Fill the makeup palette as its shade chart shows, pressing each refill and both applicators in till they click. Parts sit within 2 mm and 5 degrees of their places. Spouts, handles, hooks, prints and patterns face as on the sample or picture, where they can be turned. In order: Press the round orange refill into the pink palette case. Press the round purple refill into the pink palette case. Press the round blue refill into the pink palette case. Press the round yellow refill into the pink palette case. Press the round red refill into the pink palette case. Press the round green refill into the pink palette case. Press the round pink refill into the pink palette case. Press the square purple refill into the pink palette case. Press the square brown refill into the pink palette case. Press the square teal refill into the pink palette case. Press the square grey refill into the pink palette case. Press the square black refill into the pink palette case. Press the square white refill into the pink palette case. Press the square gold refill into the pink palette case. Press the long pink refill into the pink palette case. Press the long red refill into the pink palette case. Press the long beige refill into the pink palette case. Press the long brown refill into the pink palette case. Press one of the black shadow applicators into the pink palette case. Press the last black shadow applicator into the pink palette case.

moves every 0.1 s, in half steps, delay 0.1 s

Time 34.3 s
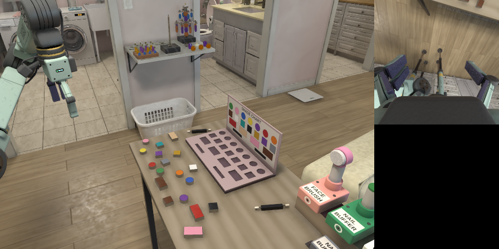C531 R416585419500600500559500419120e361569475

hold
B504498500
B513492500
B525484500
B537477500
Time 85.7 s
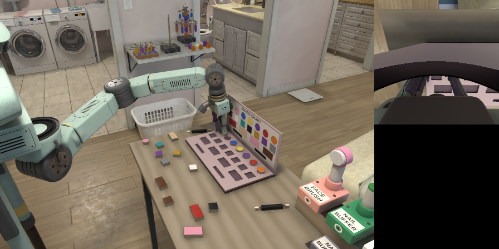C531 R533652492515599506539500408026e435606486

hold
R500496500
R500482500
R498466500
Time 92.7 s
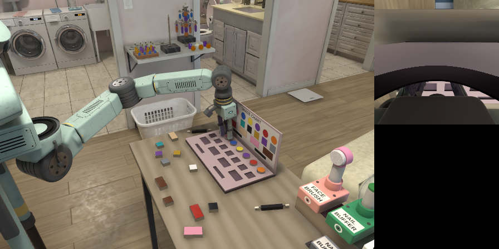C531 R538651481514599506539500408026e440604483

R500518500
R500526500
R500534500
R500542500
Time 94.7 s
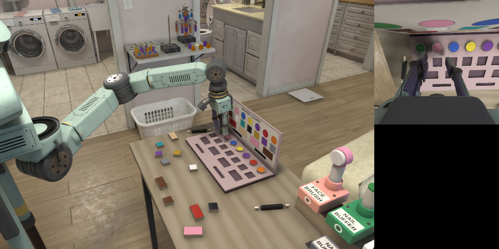C531 R530643479512599505535500406040e436601484

R405502470496508506500
R399500470496510506500
R397500468496510506500
R399500468498510506500
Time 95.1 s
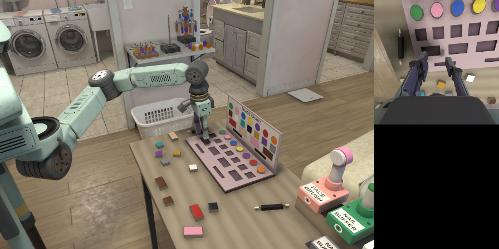C531 R510643473509600503529500404040e421600490

R401502470498508506500
R401504470496508506500
R403508470496508508500
R409512472498510508500
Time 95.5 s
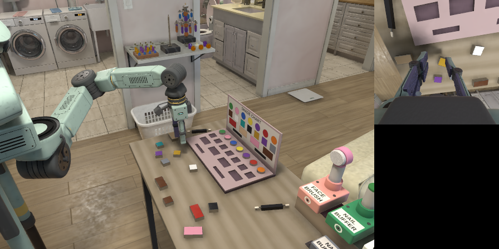C531 R490644467506600502523500403040e404601494

R417516476498510506500
R433520479496508506500
R449524484496506506500
R466526489498506506500
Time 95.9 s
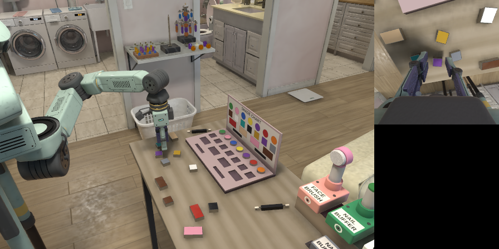C531 R474647462502600500517500401040e391603495

R480522495
R492514496500502502500
hold
hold
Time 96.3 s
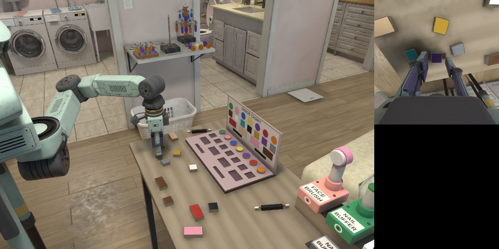C531 R470651460500600500514500401040e387606495

hold
R500510500500504500500
R500520500500506500500
R500522500500506500500
R500516500500502500474
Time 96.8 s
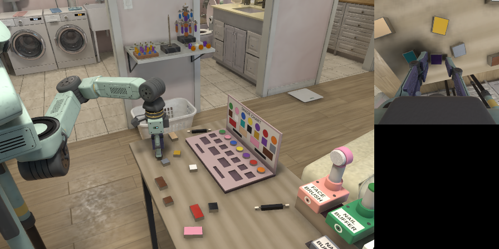C531 R470654460500600500512500401040e388607495

R500510500
hold
hold
hold
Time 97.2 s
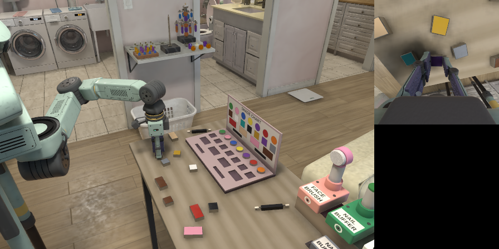C531 R470655460500600500511500401028e387608495

R500484500
R502466500
R514456495500498500500
R528458491498496500500
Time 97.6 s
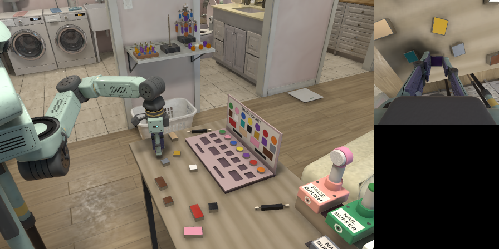C531 R470651460500600500511500401027e388606495

R547464484500494502500
R565474479500492500500
R581484475500490500500
R593492470500490500500
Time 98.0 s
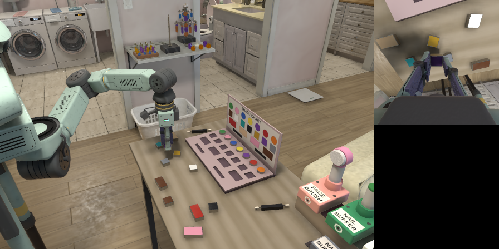C531 R481644457500600500516500401027e399601494

R595498470502492498500
R595500468500492498500
R597500470500490498500
R595502470502490498500
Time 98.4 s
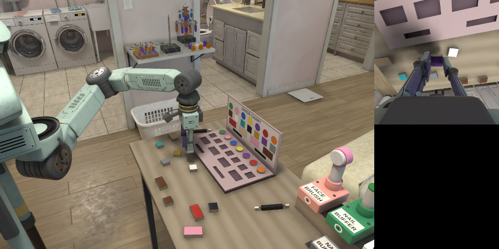C531 R499643451499600500522500402027e419597490

R597500470502492498500
R595500470500492498500
R595502470500490498500
R595502470500490498500
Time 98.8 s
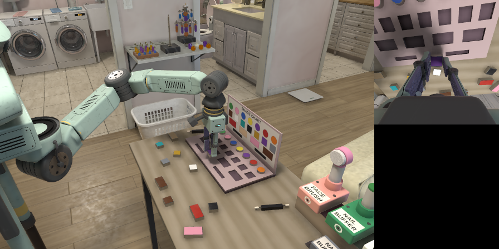C531 R522643444499600499529500404027e439596482

R587506472502492498500
R577512477502492498500
R565520481502492498500
R549524486500492498500
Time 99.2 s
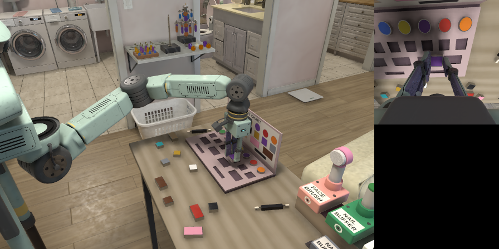C531 R540644438499600500535500406027e455597470

R534526491500494498500
R520522495500496498500
R508514500
hold
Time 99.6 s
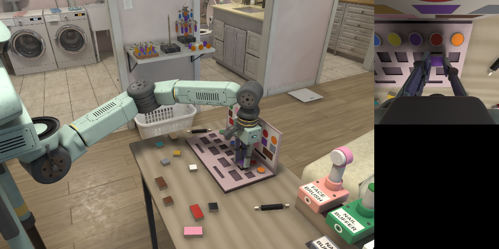C531 R546649436500600500539500408027e461600465

hold
hold
R498504500
R498508500
R498512500
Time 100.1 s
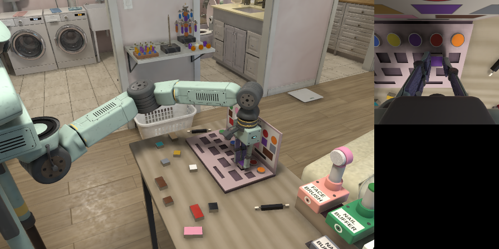C531 R546650436500600500539500408027e461600465

R500512500
R500512500
R500514500
R500518500
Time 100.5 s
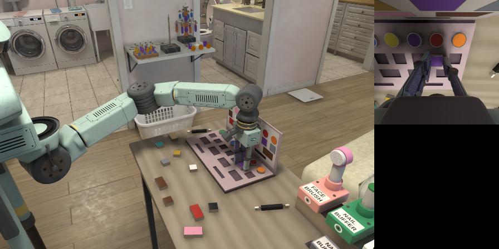C531 R546651436500600500539500408027e461601466

R500524500
R500534500
R500540500
R500542500
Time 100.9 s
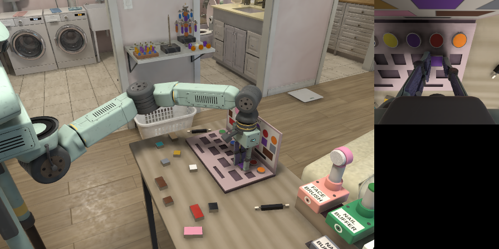C531 R546652436501600500539500408027e461602466

hold
hold
R500520500
R500504500500500504510
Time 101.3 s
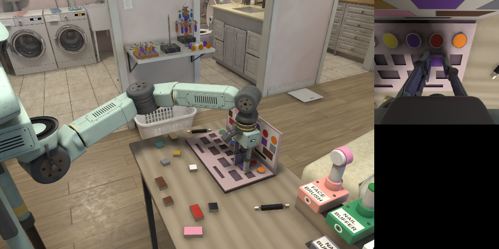C531 R546653436501600500539500408027e461602466

R500500500500500502506
hold
hold
R500496500
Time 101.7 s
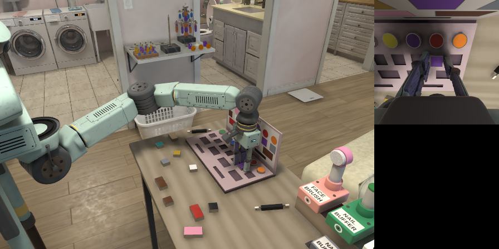C531 R546653436500600500539500408033e461602466

R500482500
R498466498
R488458493
R473462485500500500507
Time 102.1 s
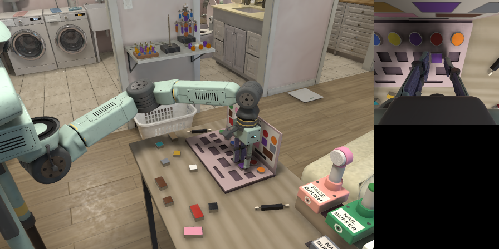C531 R545648436500600500539500408033e461600465

R453474476500498500500
R436488465
R420498455
R412500450498498502500
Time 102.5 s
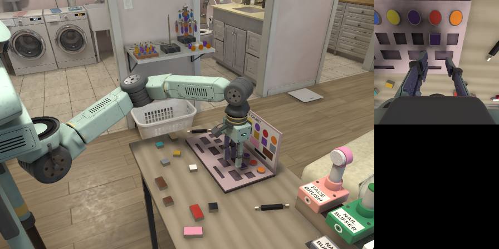C531 R534643430501600500540500408040e455596469

R408500450
R408500450
R408500448500498502500
R408502448
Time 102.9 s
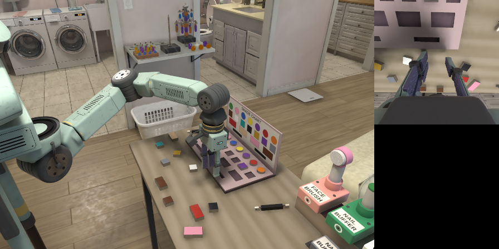C531 R515643419501600500541500409040e447594476

R406504448
R406508448
R412512452498498502500
R424516457
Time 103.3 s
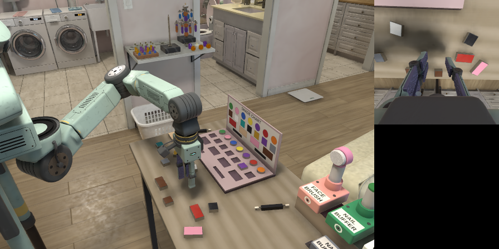C531 R498644410501600501541500409040e441592479

R439520467
R451522472
R469524481500498502500
R482522489
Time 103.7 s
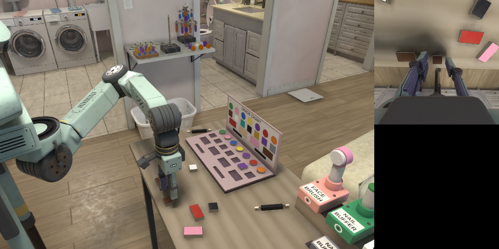C531 R484648402500600500542500409040e438591480

R492514494
hold
hold
hold
R500512500
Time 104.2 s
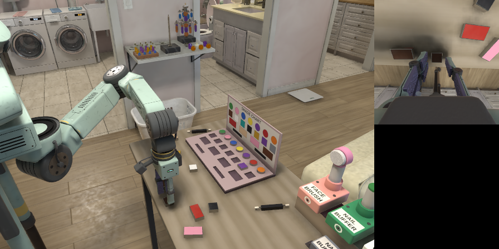C531 R482651401500600500543500410040e439592480

R500522500
R500522500e498502502
R500514500498498500474
R500508500
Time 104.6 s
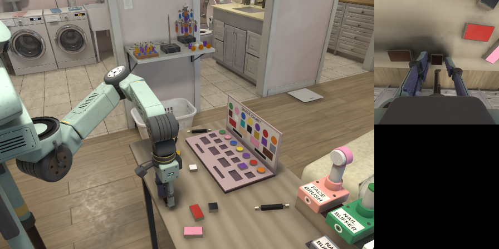C531 R482654401500600500543500410040e439593480

R500504500500500500500
hold
hold
hold
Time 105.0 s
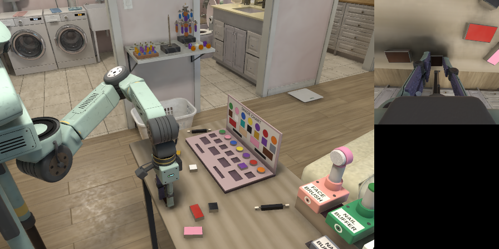C531 R482655401500600500543500410028e439593480

hold
hold
R500484500
R502466502
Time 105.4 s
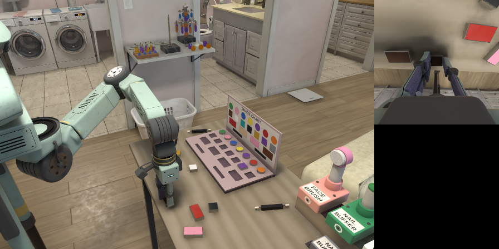C531 R482655401500600500543500410027e439593480

R507456514
R513458527
R522466549
R531472565500502500500
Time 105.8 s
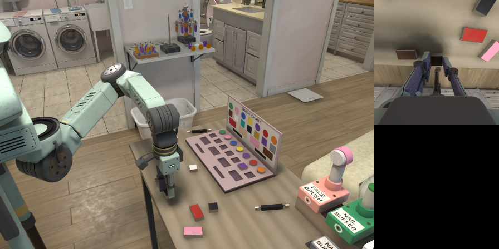C531 R484647404500600500543500410027e436591481

R540482582
R544490592
R546498596
R546500596502502498500
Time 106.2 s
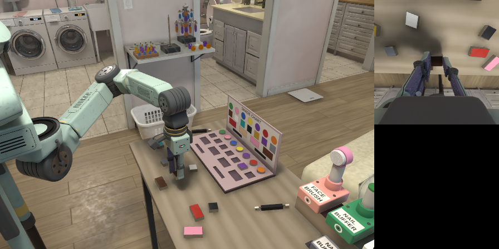C531 R491643420499600499542499409027e430594485

R548500598
R546500596
R546502596
R546502598502502500500
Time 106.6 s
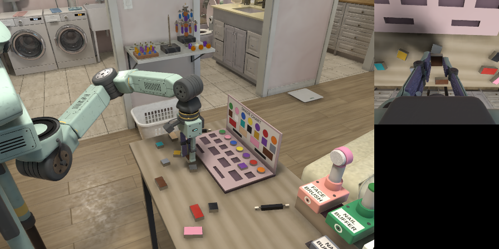C531 R501643440500600499541499409027e426598488

R546502598
R546500594
R546500594
R548502596502502498500
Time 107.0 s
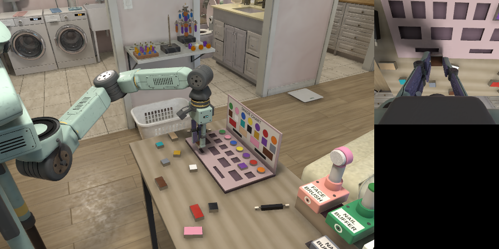C531 R509643458499600499541500409027e427600488

R544506586
R539512576
R533518561
R526522551502502500500
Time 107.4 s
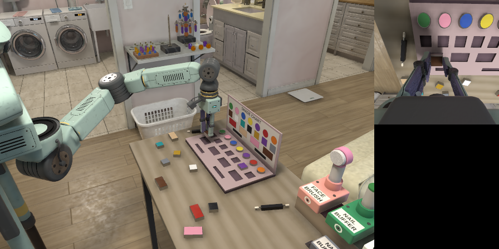C531 R519644480499600499540499408027e431602487

R517524531
R511522518
R504514508
hold
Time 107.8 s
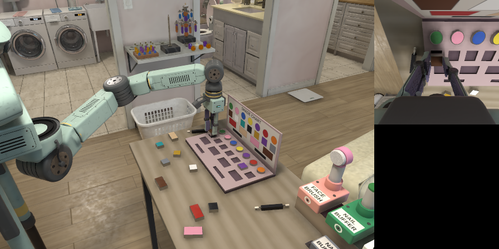C531 R523649487499600500539500408027e435604486

hold
hold
hold
R502504498
R502506498
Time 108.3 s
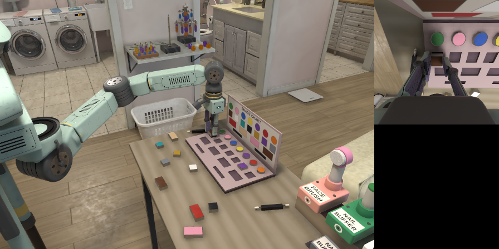C531 R523650488500600500539500408027e435604486

R500510500
R500510500
R500512500
R500514500
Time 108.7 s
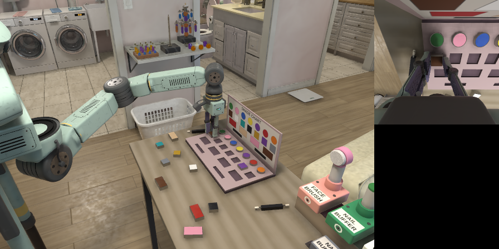C531 R524652488500600500539500408027e435605486

R500516500
R500524500
R500532500
R500540500
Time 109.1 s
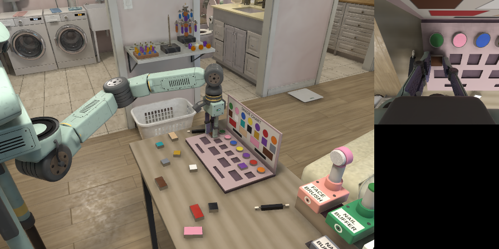C531 R524652488500600500539500408027e434606486

R500542502
R500542502498500502500
hold
hold
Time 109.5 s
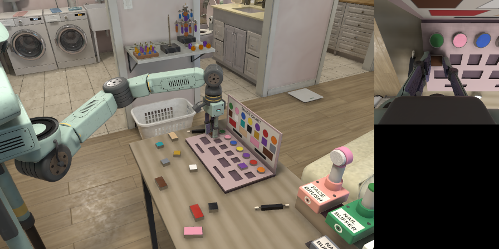C531 R524653488501600501539500408027e434606486

R500520500
R500504500498500502510
R500500500498500502506
hold
